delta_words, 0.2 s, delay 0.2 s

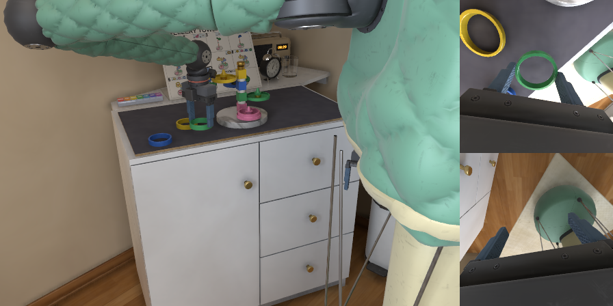R 405 673 1139, -8 98 -16, 90 0 -44, 110. L -108 467 1255, 0 100 0, 75 0 -67, 73. Camera 1329, -1 42 91, 100 3 0

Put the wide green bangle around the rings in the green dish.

R right 0 L right 96 up 58 cw 11 close 6
